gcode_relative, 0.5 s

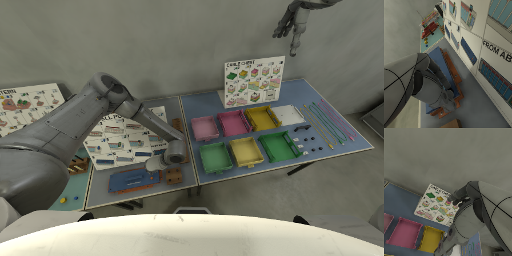R 629 -295 554, 0 0 -100, 100 0 0, 104, tips 9 -10 133, 25 112 135, 6 113 135, -11 113 131. L 383 194 32, 0 8 -100, 20 -98 -8, 0, tips 18 -40 121, 19 -61 122, 7 -48 73, -11 -45 65. Base. Camera 126 -2 785, 57 1 -82, 1 -100 0

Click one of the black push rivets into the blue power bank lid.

T1 G91 G1 X0.5 Y0.4 Z-0.2
T2 G91 G1 X1.2 Y-0.5 Z10.1
T2 M100 (thumb) -0.1 6.5 0.6
T2 M100 (index) -0.9 -5.0 -0.5
